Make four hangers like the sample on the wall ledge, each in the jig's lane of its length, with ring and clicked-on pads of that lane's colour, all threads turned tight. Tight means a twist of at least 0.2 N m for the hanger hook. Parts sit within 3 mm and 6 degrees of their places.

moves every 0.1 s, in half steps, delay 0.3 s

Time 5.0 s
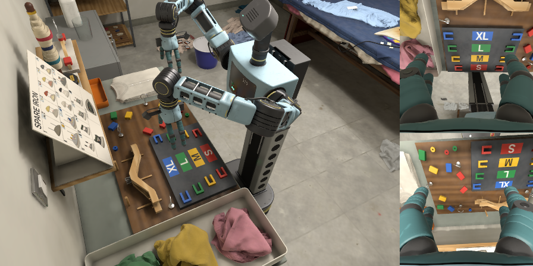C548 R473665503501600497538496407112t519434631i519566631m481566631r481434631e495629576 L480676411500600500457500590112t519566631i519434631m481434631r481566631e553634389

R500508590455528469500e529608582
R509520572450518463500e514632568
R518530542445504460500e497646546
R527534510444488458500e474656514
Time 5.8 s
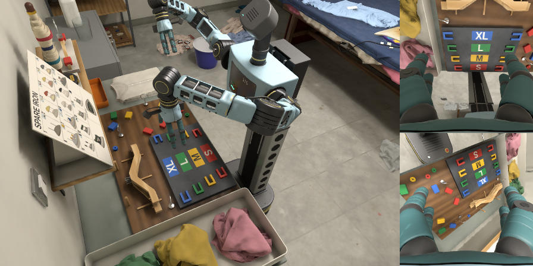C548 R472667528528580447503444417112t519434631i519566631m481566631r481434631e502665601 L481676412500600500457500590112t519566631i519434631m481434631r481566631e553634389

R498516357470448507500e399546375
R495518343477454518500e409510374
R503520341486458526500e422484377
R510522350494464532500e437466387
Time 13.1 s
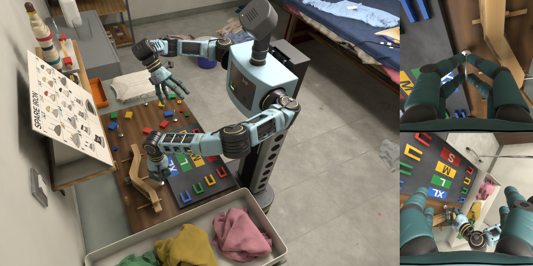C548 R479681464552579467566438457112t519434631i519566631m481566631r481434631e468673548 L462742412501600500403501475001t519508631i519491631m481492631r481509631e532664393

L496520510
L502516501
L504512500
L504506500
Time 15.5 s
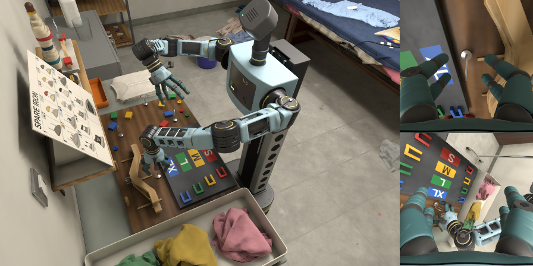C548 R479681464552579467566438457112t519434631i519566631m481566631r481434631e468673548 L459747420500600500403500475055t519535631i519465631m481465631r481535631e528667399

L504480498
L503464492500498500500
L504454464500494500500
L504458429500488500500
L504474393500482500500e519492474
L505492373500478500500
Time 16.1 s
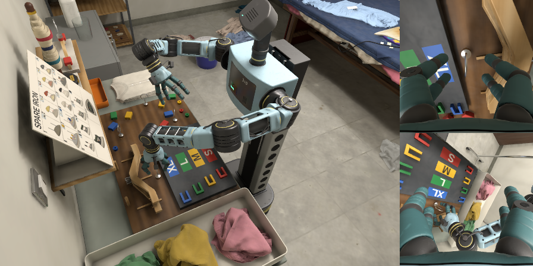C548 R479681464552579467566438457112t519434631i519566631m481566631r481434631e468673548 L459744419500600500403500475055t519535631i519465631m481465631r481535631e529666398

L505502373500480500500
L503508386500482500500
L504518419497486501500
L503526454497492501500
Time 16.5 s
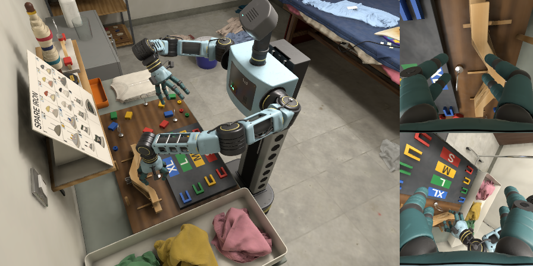C548 R479681464552579467566438457112t519434631i519566631m481566631r481434631e468673548 L459740401500600501406500465055t519535631i519465631m481465631r481535631e532664393

L505522482
L503512495
hold
hold
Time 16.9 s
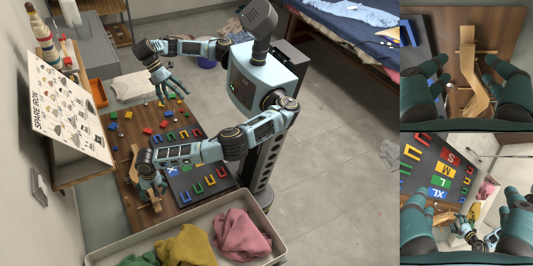C548 R479681464552579467566438457112t519434631i519566631m481566631r481434631e468673548 L459743387500600500409500458055t519535631i519465631m481465631r481535631e534668391

hold
R489512495t500506500i500494500m500494500r500506500
R473528487t500512500i500488500m500488500r500512500
R450546478t500512500
R438558470t500511500i500489500m500489500r500511500
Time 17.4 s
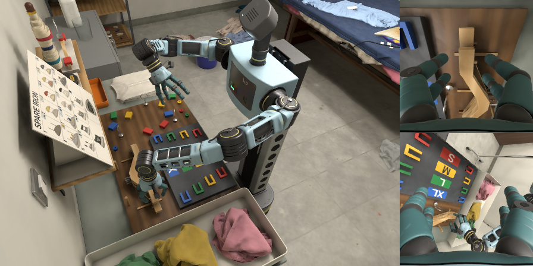C548 R479681464552579467566438457112t519434631i519566631m481566631r481434631e468673548 L459744387500600500409500458055t519535631i519465631m481465631r481535631e533669391

R443554474t500511500i500489500m500489500r500511500
R456544479t500511500i500489500m500489500r500511500 L503498502
R476524489t500511500i500489500m500489500r500511500
Rt500511500i500489500m500489500r500511500
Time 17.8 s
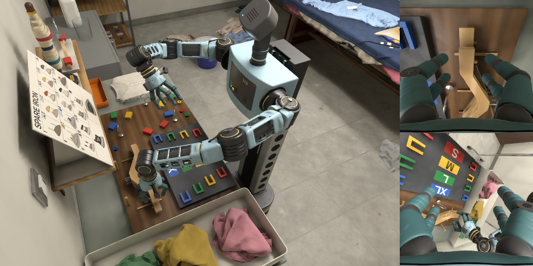C548 R472688460552578467566438458091t519447631i519554631m481554631r481446631e467675545 L459744387500600500409500458055t519535631i519465631m481465631r481535631e533669391

Rt500505500i500489500m500489500r500511500
Rt500504500i500496500m500496500r500504500
Rt500503500i500496500m500496500r500504500
R502500501t500506499i500492499m500492499r500508499
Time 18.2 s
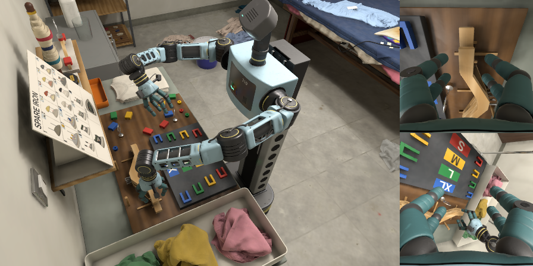C548 R466693457552579467566438458066t519460631i519542632m481542632r481458632e467676541 L459744387500600500409500458055t519535631i519465631m481465631r481535631e534668391

Rt500520495i500471492m500471492r500529492
R503498502t500509499i500486498m500486498r500514498 L502510501t500488500i500512500m500512500r500488500
R503494502t500496501i500505501m500505501r500495501 L502534501
R502490501i500515503m500515503r500485503 L502544501t500488500i500512500m500512500r500488500
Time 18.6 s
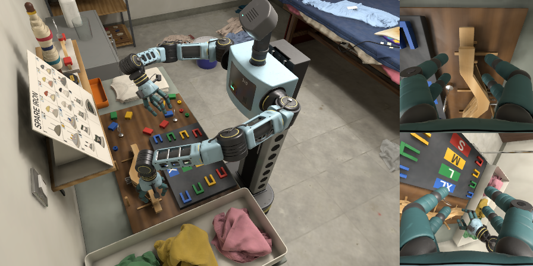C548 R465694457552579467566438457050t519467631i519533631m481533631r481467631e467676541 L459744387500600500409500458055t519535631i519465631m481465631r481535631e534669391

R502488501 Lt500497500i500506500m500505500r500495500
R503486499 Lt500492498i500512497m500512497r500489497
R504482500 L504500500t500495500i500505500m500506500r500495500
R504480500 Lt500497500i500503500m500503500r500497500
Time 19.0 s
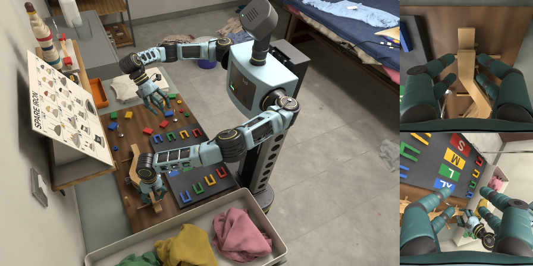C548 R465693458552579467566438457046t519468631i519530631m481530631r481470631e467676541 L459750387500600500409500458031t519523631i519476631m481476632r481524631e533671392

R506482499 Lt500491497i500515495m500515495r500485495
R507492497 Lt500482492i500529486m500529486r500472487
R507508497 Lt500476488i500537479m500537479r500464480
R508522498 L503488502
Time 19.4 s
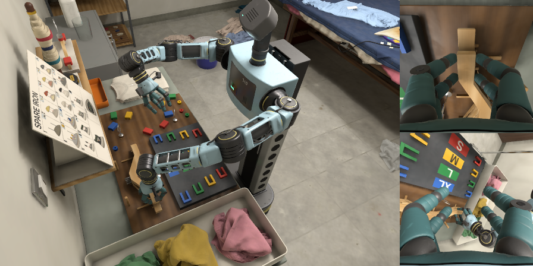C548 R466690457552579467566439457051t519466631i519533631m481533631r481467631e467674541 L459750387500600500409500458026t519521631i519479631m481479632r481521631e533672393

R510528499 L503466502i500535480m500535480r500466481
R511532498 L506440509501508510500t500478490
R513532494 L512420522502522523500
R516532494 L520420536504536535500
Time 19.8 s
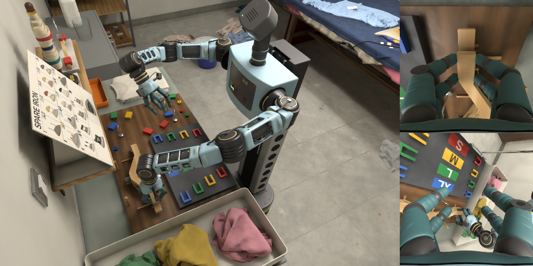C548 R466692457552579467566438457051t519466631i519533631m481533631r481467631e467675541 L459750387500600500409500458021t519518630i519481631m481481631r481519630e533672392

R517528492 L528434549505548548500
R517526492 L531452555505554555500
R517524492 L531464560506558558500
R514522492 L530470561506560558500
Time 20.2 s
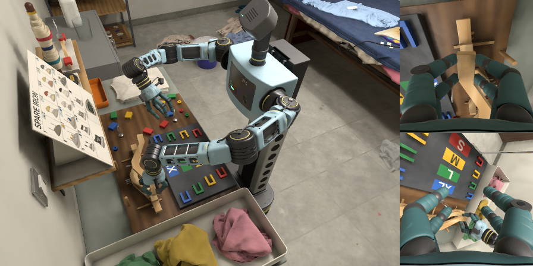C548 R468697456552579467566438457051t519466631i519533631m481533631r481467631e467678541 L460737391486599501405487471021t519518630i519481631m481481631r481519630e540663385

R513518494 L530470561508560559500
R513516494 L528470560508560559500
R512514496 L529472559508560559500e579536469
R510512495 L526474552505556555500
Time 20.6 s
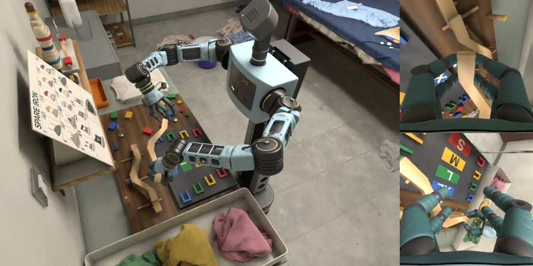C548 R471702454552579467566438457051t519466631i519533631m481533631r481467631e468680541 L464731401455589513411455503021t519518630i519481631m481481631r481519630e558660373

R508510498 L522478544504546545500
R508508498 L514486530503532533500
R506506499
R504504500 L505498508
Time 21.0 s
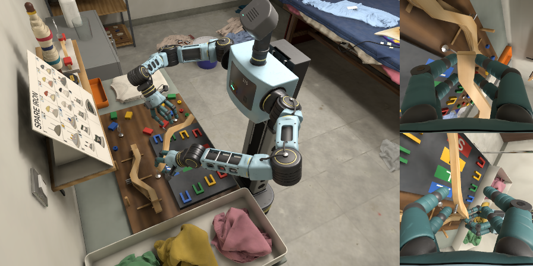C548 R473704453552579467566439457051t519466631i519533631m481533631r481467631e468681541 L468726411437569535437428528021t519518630i519481631m481481631r481519630e572665368

hold
L502498504502500501500
L502498504
hold
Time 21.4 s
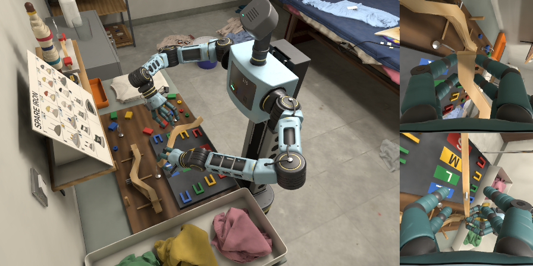C548 R473705452552579467566439457051t519466631i519533631m481533631r481467631e468682541 L469724414434562542448421534021t519518630i519481631m481481631r481519630e576669367

hold
hold
hold
L502500504
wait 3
R517522492499498502500t500506500i500494500m500494500r500506500
R531544484500498504500t500512500i500488500m500488500r500512500
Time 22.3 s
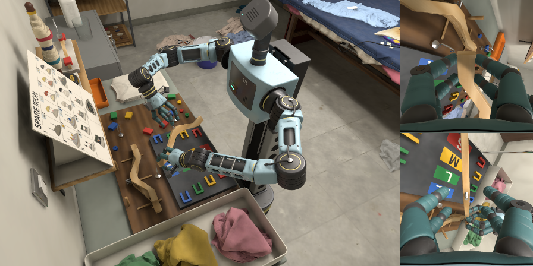C548 R473705452552579467566438457051t519466631i519533631m481533631r481467631e468682541 L470724414433561542448421533021t519518630i519481631m481481631r481519630e576669367

R540556478500498504500t500512500i500488500m500488500r500512500
R536550480t500513500i500488500m500488500r500512500
R524534489t500513500i500488500m500488500r500512500
R512516496t500503499i500495499m500495499r500505499
Rt500512495i500481493m500481493r500519493
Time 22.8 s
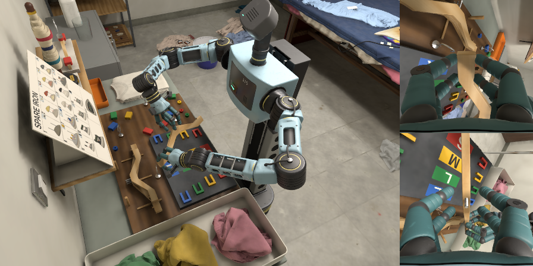C548 R478713449551580467568440458030t519477631i519524631m481524631r481476631e469685540 L470724414433561542448421533021t519518630i519481631m481481631r481519630e576669367

Rt500503499i500496499m500496499r500504499 Lt500479491m500536479
Rt500514495i500482492m500482492r500518492
Rt500522490i500470483m500470483r500530483
Rt500527484i500462474m500463474r500537474
